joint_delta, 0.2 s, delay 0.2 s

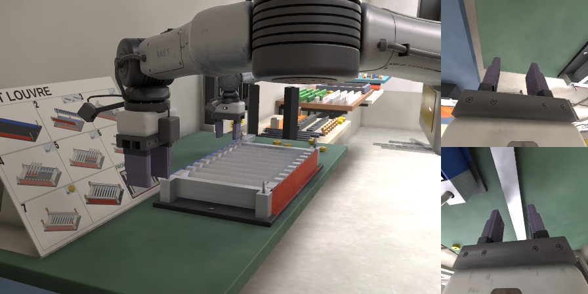R joints 89 49 -104 69 95 -75 -65, 615 -425 62, 0 0 -100, 99 -10 0, 45. L joints 104 58 -109 102 96 -81 36, 520 341 151, 0 0 -100, -11 -99 0, 48. Torso joints 270. Base. Camera 199 1008 365, 29 -93 -23, -95 -30 2

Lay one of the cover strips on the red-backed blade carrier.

R493499500500497507503500 B500500500
